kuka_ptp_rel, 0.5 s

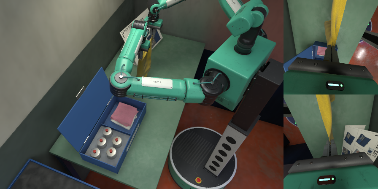R joints 122 11 -123 83 -53 72 -53, 624 -22 1209, -1 0 -100, 94 33 -1, 2. L joints 99 43 -87 107 -81 96 -5, 552 184 1205, 0 -1 -100, -94 -35 0, 2. Torso joints 761. Base. Camera -140 946 2135, 41 -46 -78, -75 -66 -1

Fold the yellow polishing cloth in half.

R: PTP_REL {A1 2.10, A2 -0.26, A3 1.76, A4 0.65, A5 1.28, A6 2.00, A7 1.29}
R: GRIP(0.0)
L: PTP_REL {A1 -7.27, A2 8.19, A3 2.86, A4 7.01, A5 -3.51, A6 -14.88, A7 -0.67}
L: GRIP(0.0)
